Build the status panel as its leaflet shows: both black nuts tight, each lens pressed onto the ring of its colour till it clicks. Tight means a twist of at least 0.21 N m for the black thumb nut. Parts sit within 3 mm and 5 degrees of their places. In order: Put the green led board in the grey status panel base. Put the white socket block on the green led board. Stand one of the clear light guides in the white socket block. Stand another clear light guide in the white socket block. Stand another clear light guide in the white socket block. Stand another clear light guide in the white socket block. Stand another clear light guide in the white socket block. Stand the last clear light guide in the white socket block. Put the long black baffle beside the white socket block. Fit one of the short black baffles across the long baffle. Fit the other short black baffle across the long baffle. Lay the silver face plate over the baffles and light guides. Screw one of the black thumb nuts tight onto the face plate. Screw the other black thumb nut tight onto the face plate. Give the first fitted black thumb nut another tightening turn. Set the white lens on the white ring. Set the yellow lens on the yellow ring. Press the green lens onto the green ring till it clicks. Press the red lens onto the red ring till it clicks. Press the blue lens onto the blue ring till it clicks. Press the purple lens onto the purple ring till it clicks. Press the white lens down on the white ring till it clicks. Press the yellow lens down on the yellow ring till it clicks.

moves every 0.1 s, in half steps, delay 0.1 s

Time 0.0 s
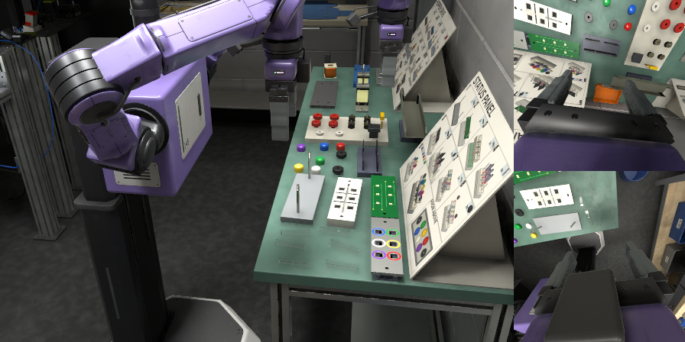C529 R507600470500600500481500402094e434565434 L572609551500600500519500598094e497561590

hold
B500500496
B500500486
B500500470
R498500498 L499500496 B500500455
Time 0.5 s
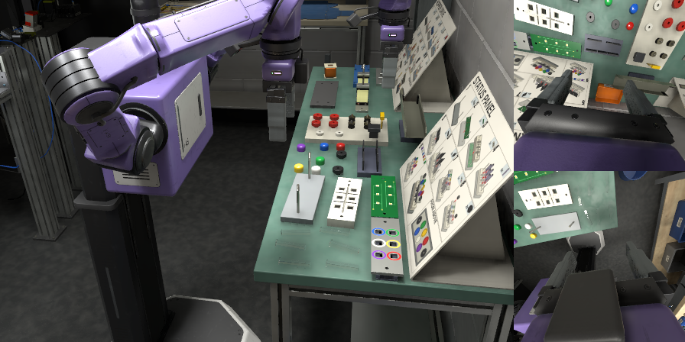C529 R504600467500600500478500403094e429565434 L572609546500600500522500597094e499561588

R497500495 B500500443
B500500434
R496500497 L498498498 B500500426
B500500422
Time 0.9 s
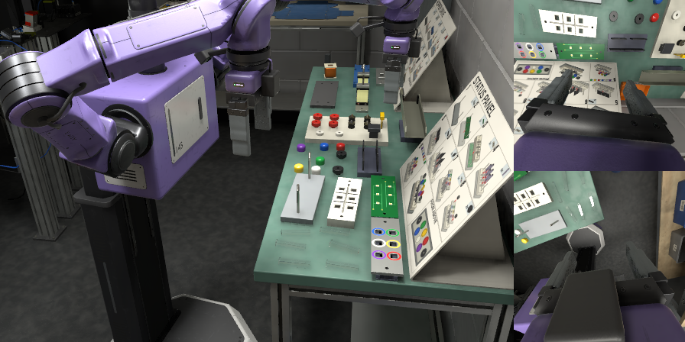C529 R488600453500600500460500408094e408565434 L568609519500600500540500592094e505561573

L498498498 B500500422
B500500424
L500500500 B500500429
B500500438
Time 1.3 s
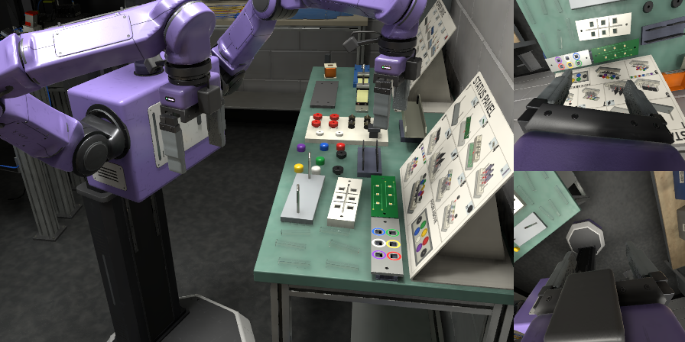C529 R465600442500600500441500419094e383565440 L558609488500600500559500581094e508561555

B500500450
B500500462
R504500503 L503500505 B500500476
hold
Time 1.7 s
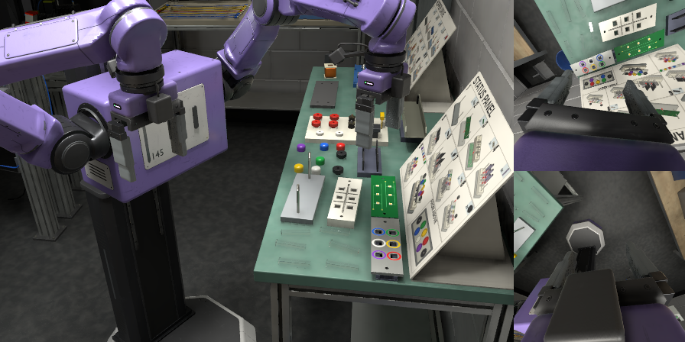C529 R452600437500600500432501426094e371565446 L550609473500600500568500574094e508561545

R506500503 L503500505
hold
hold
hold
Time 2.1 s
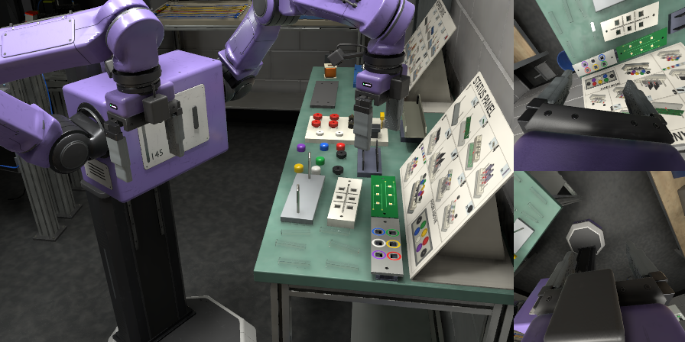C529 R452600438500600500432500426094e371565446 L550609473500600500568500574094e508561545

hold
L503510509500508500500
L509526522500516500500
L518550541500532500500
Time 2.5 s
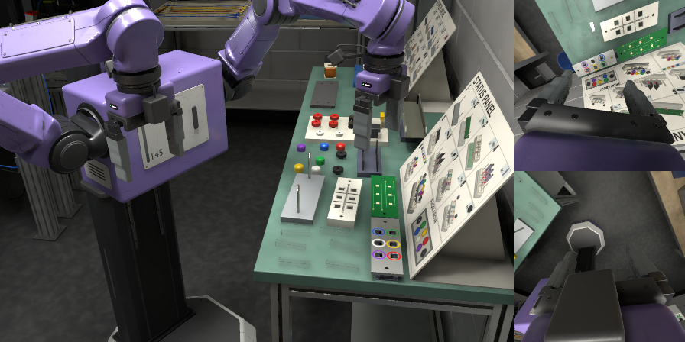C529 R452600438500600500432500426094e371565446 L550610474500600500570500572094e508560546

L525570559500546500491
L531588572500558500500
L533598580500564500491
L535602585500566500500
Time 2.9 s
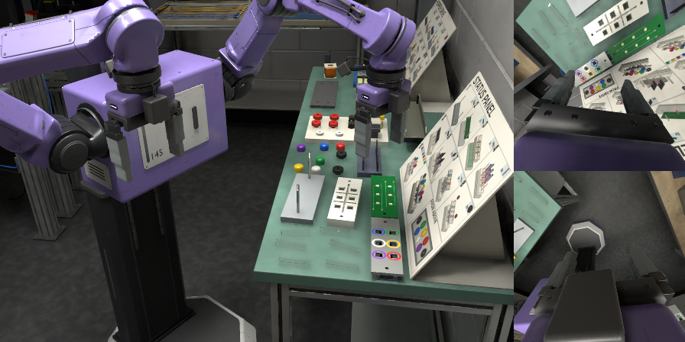C529 R452600438500600500432500426094e371565446 L555622484500600500586500551077e511557555

L535604585500568500495
L535604585500570500500
L535604585500570498500
L533602582500568498500
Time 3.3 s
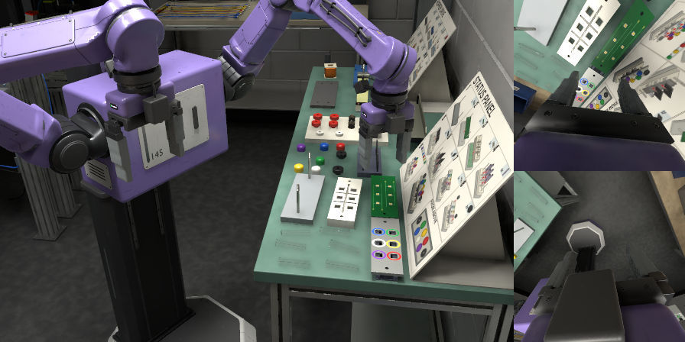C529 R452600438500600500432500426094e371565446 L560638497500600500599500517072e519558565

L532596578500562498500e554528564
L526580565500552500500e548528552
L520560550500540500503
L511536530
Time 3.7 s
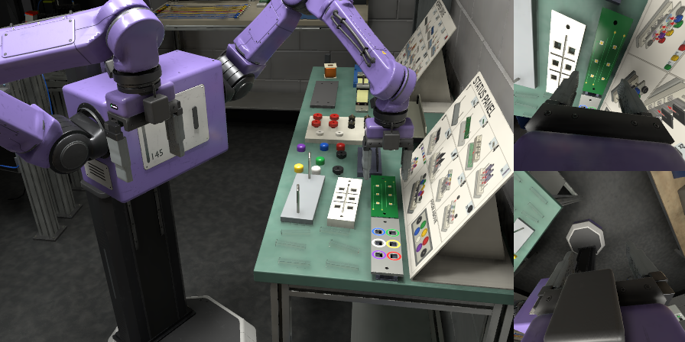C529 R452600438500600500432500426094e371565446 L564652507500600500599500486075e526562574

L506518515500512500496
hold
hold
hold
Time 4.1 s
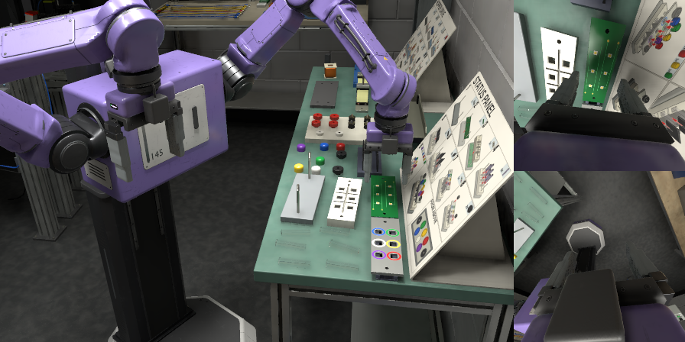C529 R452600438500600500432500426094e371565446 L565654509500600500598500481071e527563575

L500500500
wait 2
L500514500
L500528500
L500546502
L500556502
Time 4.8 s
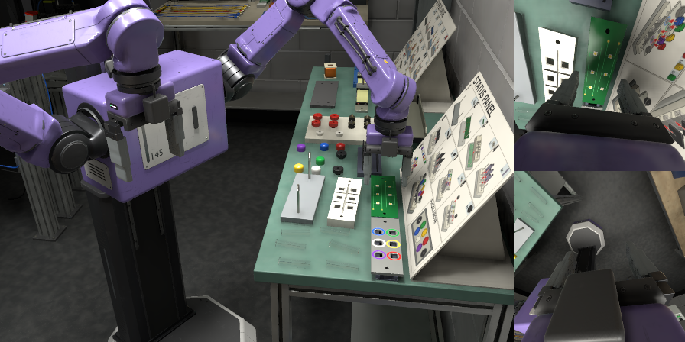C529 R452600438500600500432500426094e371565446 L565657509500600500598500481071e528564574

L498550502500498500500
L500538500
hold
L500510500
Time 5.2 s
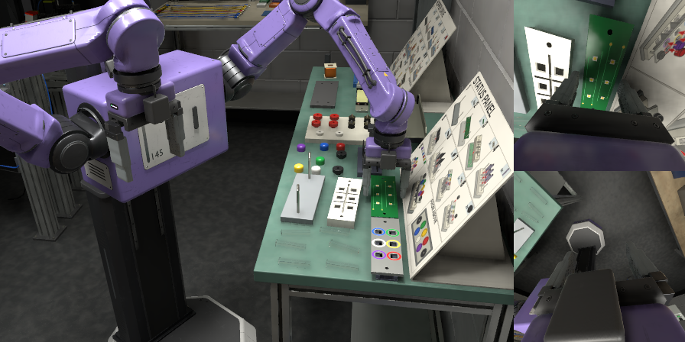C529 R452600438500600500432500426094e371565446 L565664509500600500598500482071e530566572

hold
hold
L500500500500500500475
hold
L500500500
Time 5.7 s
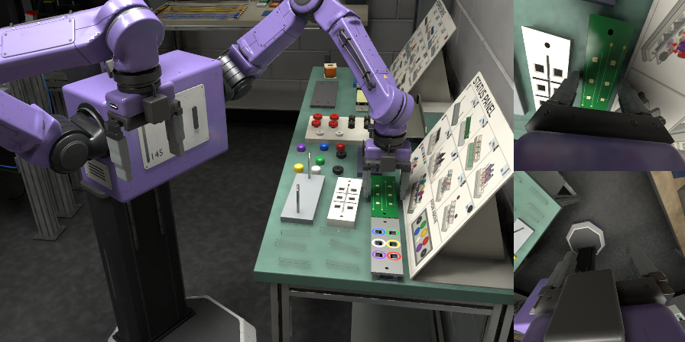C529 R452600438500600500432500426094e371565446 L565664509500600500598500482057e530566572

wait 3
L498492500
L496482501
L489458502500502500500
L479436503
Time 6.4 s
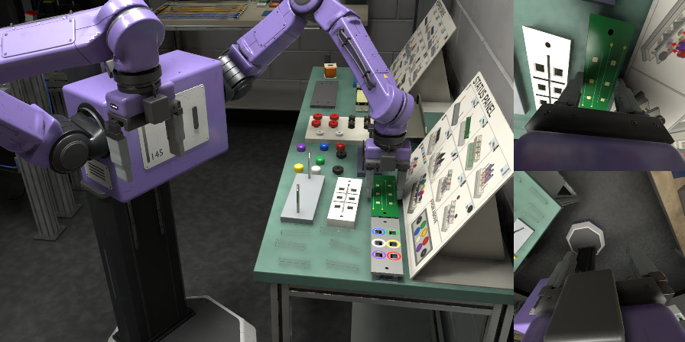C529 R452600438500600500432500426094e371565446 L565663509500600500598500482057e529565573

L463410502
L449396504500504500500
L430396505
L414408506502506500500e446456544
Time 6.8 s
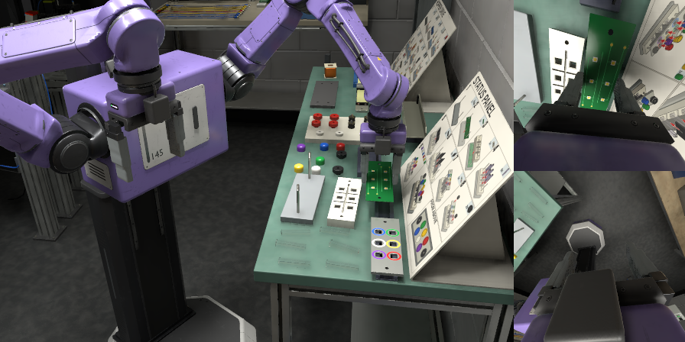C529 R452600438500600500432500426094e371565446 L559650510501600499598499481057e522558578

L397434508502508500500
L391458509502508502500
L401480508502508502500
L422492506
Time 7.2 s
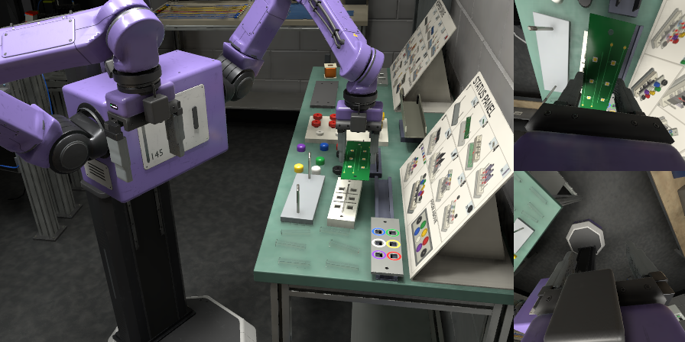C529 R452600438500600500432500426094e371565446 L544640511501600500597499477057e515552583

L451498504
hold
hold
hold
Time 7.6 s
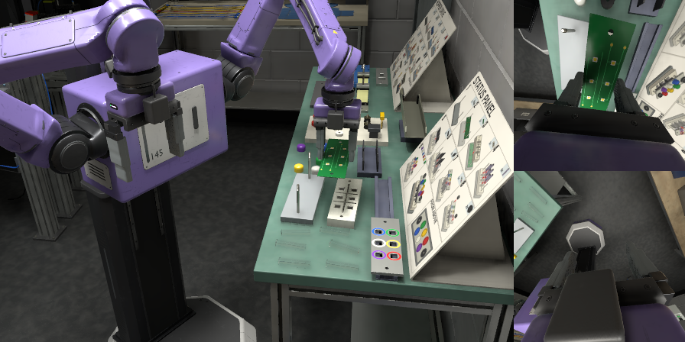C529 R452600438500600500432500426094e371565446 L537639511500600500597500475057e512551584

hold
L484502501
L467504503
L441508504
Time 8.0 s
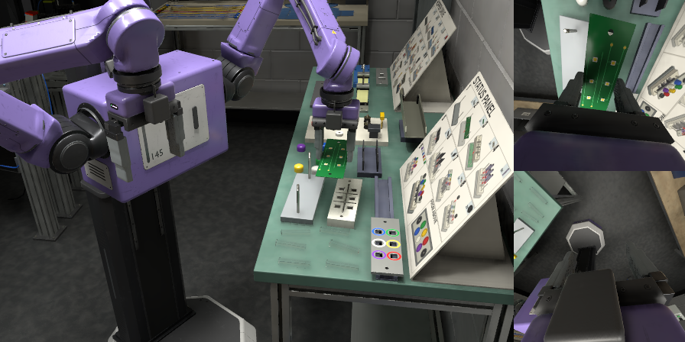C529 R452600438500600500432500426094e371565446 L535640511500600500597500475057e511551584

L422512507e482490513
L418516509e493496515
L423520510e508504515
L448522506e518508511
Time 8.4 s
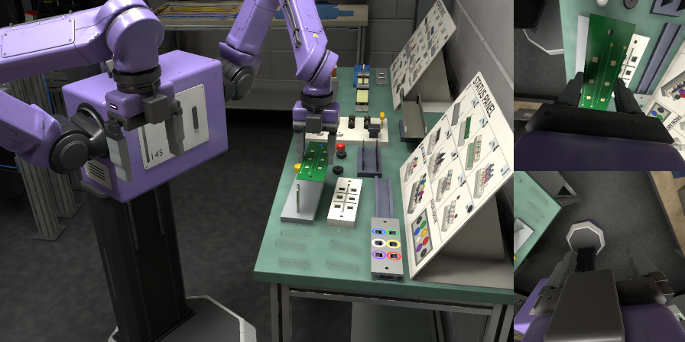C529 R452600438500600500432500426094e371565446 L523642512501600500597499475057e509550586

L469522503e521512506
Le518510503
hold
L498504500
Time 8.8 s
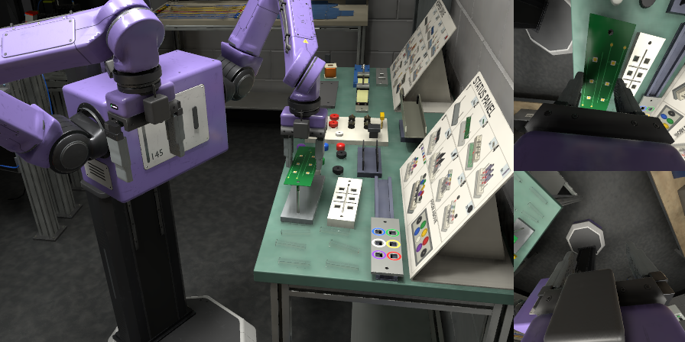C529 R452600438500600500432500426094e371565446 L519645513500600500597500475057e512551587

hold
hold
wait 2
L500502500
L500504502e513506504
